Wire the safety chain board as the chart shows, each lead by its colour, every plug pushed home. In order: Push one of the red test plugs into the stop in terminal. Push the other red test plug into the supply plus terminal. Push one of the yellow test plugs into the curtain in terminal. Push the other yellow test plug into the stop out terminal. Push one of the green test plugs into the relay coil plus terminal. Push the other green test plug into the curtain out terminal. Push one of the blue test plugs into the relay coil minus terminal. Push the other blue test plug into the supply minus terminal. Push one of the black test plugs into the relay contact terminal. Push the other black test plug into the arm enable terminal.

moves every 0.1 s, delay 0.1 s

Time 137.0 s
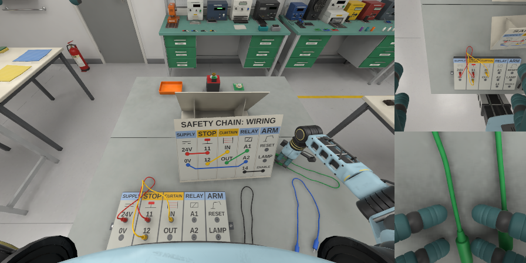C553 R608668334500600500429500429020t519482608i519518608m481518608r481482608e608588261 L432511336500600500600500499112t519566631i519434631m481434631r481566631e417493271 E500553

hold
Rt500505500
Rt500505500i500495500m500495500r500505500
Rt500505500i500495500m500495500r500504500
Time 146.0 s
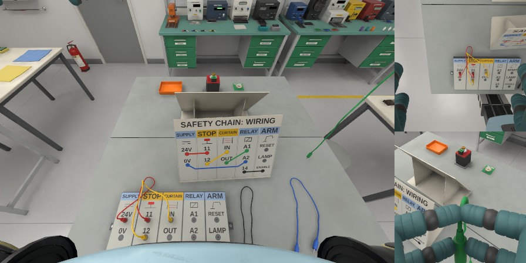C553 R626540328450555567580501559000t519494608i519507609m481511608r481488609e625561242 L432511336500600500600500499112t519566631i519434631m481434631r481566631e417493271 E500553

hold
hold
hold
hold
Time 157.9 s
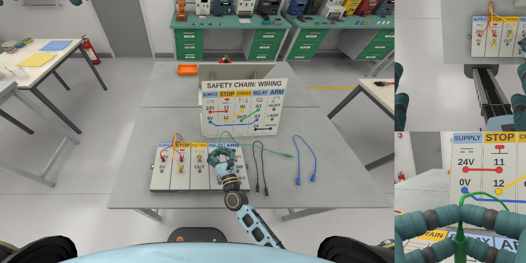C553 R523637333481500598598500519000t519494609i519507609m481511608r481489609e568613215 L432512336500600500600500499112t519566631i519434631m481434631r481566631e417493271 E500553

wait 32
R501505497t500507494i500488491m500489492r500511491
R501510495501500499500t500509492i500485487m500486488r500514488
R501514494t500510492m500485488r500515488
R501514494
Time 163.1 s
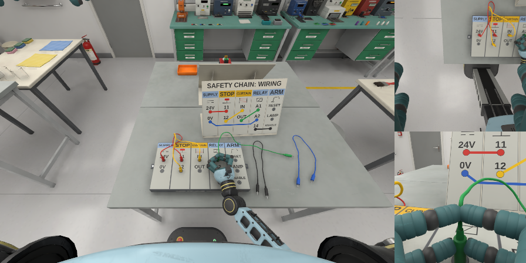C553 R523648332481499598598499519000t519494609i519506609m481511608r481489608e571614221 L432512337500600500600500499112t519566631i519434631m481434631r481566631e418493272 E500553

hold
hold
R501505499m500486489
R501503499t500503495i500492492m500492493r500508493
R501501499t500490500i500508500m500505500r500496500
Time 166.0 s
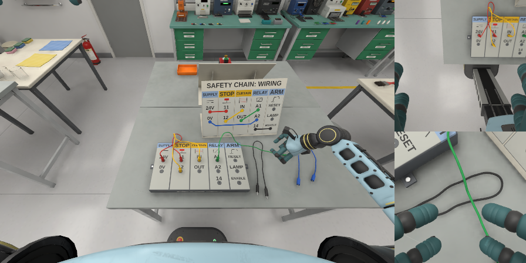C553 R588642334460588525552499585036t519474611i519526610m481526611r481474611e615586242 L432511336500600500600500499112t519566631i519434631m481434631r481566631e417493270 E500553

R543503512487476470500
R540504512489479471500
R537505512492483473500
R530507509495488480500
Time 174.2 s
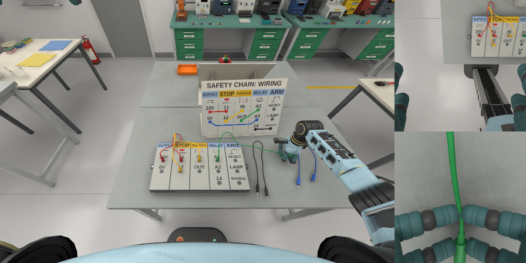C553 R609663338500600500520500598000t519493609i519508608m481512608r481489608e606589263 L432511336500600500600500499112t519566631i519434631m481434631r481566631e417493270 E500553

R470425509500505501500
R459427514500509502500
R451431517501511505500
R445436518502514510500
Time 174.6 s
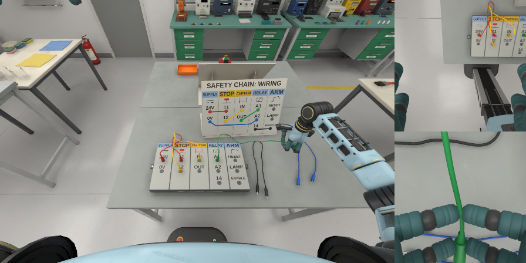C553 R601641341500600501525499597000t519493609i519508608m481511608r481489608e609584264 L432511336500600500600500499112t519566631i519434631m481434631r481566631e417493271 E500553

R441439518505515515500
R438443517507516519500
R434447516509516522500
R431452515512517524500e485510509
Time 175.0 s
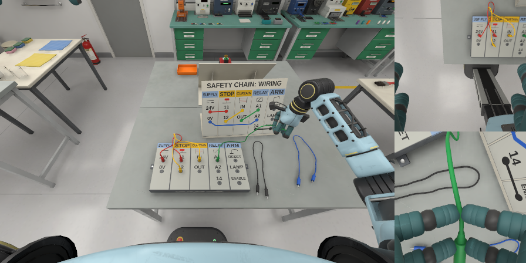C553 R583621347487599507540499592000t519493609i519508608m481511608r481489608e605584270 L432511336500600500600500499112t519566631i519434631m481434631r481566631e417493270 E500553

R427457513515518526500
R424463511518519528500
R422469507520520529500
R421477503523521529500t500507495
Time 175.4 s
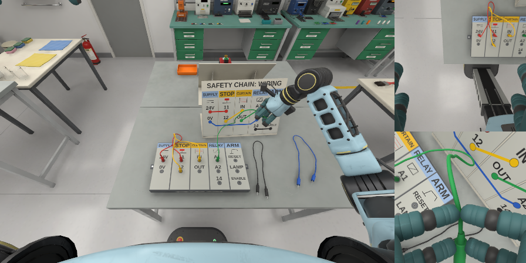C553 R559607353465590527558498582000t519493609i519508608m481511608r481489608e601588271 L432511336500600500600500499112t519566631i519434631m481434631r481566631e417493270 E500553

R421484498525520529500
R422493492528518529500
R423502485530516528500
R426514476532513527500
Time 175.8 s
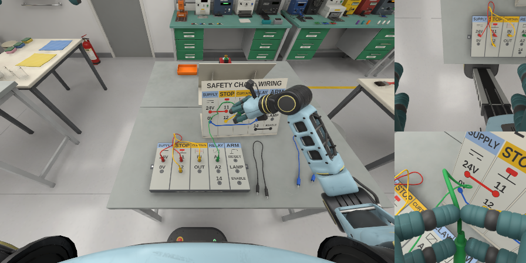C553 R534601355451566557575499566000t519493609i519508608m481511608r481489608e593601263 L432511336500600500600500499112t519566631i519434631m481434631r481566631e417493270 E500553

R430525467533511526500
R440537457531509523500
R451546449528507519500
R463554443523506514500r500510493
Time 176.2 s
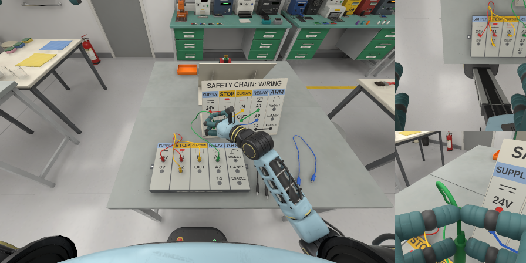C553 R511608348447527580583500555000t519493609i519507608m481511608r481489608e577615240 L432511336500600500600500499112t519566631i519434631m481434631r481566631e417493270 E500553

R474558440518505510500
R484556444511503507500
R492550450
R497539461502501502500
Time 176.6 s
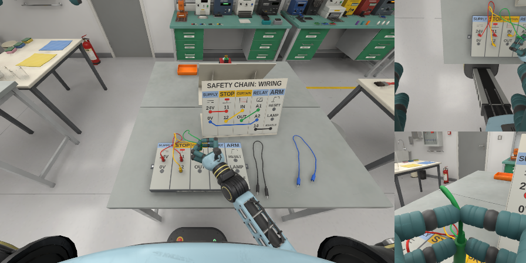C553 R501625331450502586586500550000t519494608i519507607m481511608r481489608e567614218 L432511336500600500600500499112t519566631i519434631m481434631r481566631e418493271 E500553

R500529472
R500517483
hold
hold
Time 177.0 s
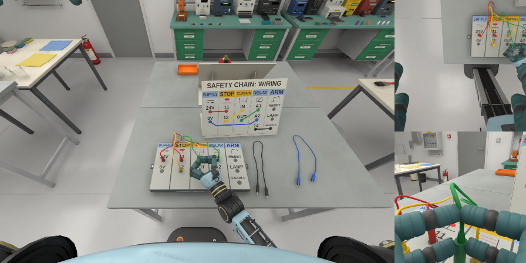C553 R500636320450500587587500550000t519494608i519507607m481511608r481489608e567612211 L432511336500600500600500499112t519566631i519434631m481434631r481566631e418493271 E500553

hold
hold
hold
hold
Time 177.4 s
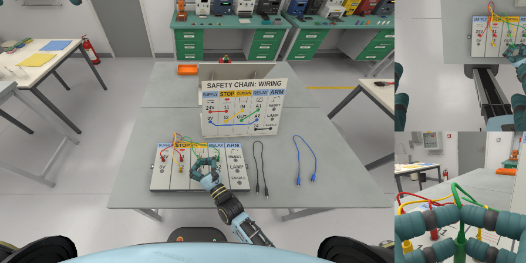C553 R500637320450500587587500550000t519494608i519507607m481511608r481489608e567612211 L432511336500600500600500499112t519566631i519434631m481434631r481566631e418493271 E500553

R502500499
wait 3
R501499499
hold
hold
R500504497501500498500t500507495i500490493m500488492r500511492
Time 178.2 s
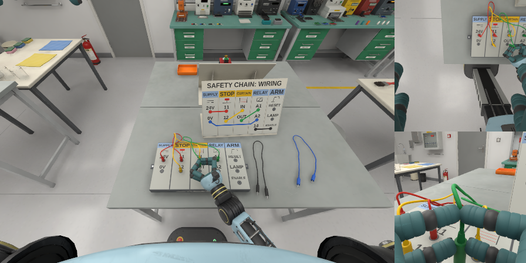C553 R500637320450500587587500550000t519494608i519507607m481511608r481489608e567612211 L432511336500600500600500499112t519566631i519434631m481434631r481566631e418493271 E500553

R500509496503500496500t500509493i500487490m500485489r500514489
R500513495503500495500t500509492i500487489m500485488r500515488
R500514495503500495500
R500513496
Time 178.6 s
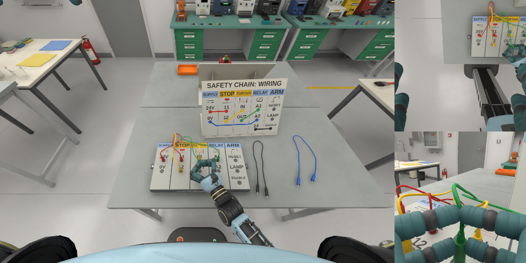C553 R500640319450500587587496550000t519494608i519506607m481511608r481489608e567612211 L432511336500600500600500499112t519566631i519434631m481434631r481566631e418493271 E500553

R500511497t500509493i500487490
R501508499
R501506499500500499500
R501505499
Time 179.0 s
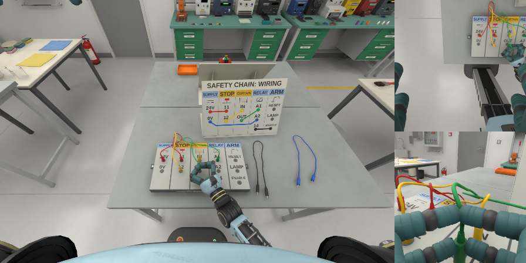C553 R500643318450500587587493549000t519494608i519506607m481511608r481489608e566612212 L432511336500600500600500499112t519566631i519434631m481434631r481566631e418493271 E500553

R500505499
R500506499
R501506499
R501508499
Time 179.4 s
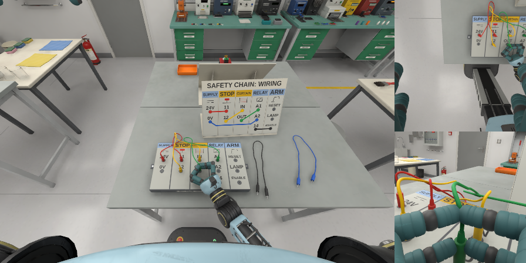C553 R500645318451500587587493549000t519494608i519505607m481511608r481489608e566613212 L432511336500600500600500499112t519566631i519434631m481434631r481566631e418493271 E500553

R501509499
R501509499
R501510499
R501510499
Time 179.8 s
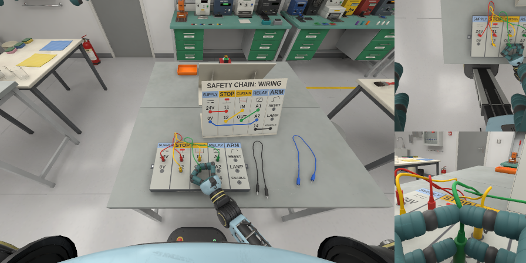C553 R500646319451500587587493549000t519494608i519505607m481511608r481489608e566613213 L432512337500600500600500499112t519566631i519434631m481434631r481566631e418493272 E500553

R501510500
hold
hold
R501507499
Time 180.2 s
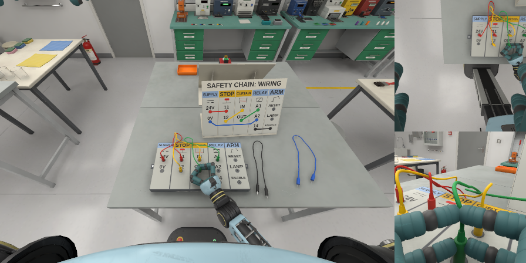C553 R500647319451500587587493549000t519494608i519505607m481511608r481489608e566613214 L432511337500600500600500499112t519566631i519434631m481434631r481566631e418493272 E500553

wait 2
R501505499t500507494i500490492m500488490r500512490
R501503499t500496499i500501499m500498497r500502497
R501501499t500486502i500515503m500511502r500489502
R501499499t500482503i500519504m500515503r500484503
R501498498t500483503i500523504m500516503r500483503
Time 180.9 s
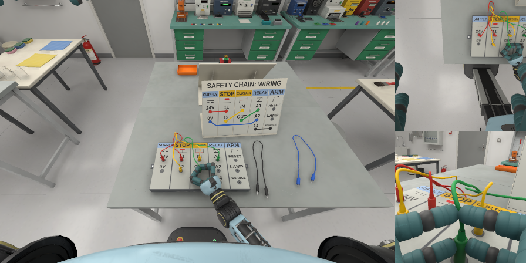C553 R500647318451501587587493549002t519490608i519508607m481513608r481488608e566613214 L432511337500600500600500499112t519566631i519434631m481434631r481566631e418493272 E500553

R502496496i500514502m500510502r500490502
R504495492t500496500i500506500m500504500r500496500
R507492488
R509483485
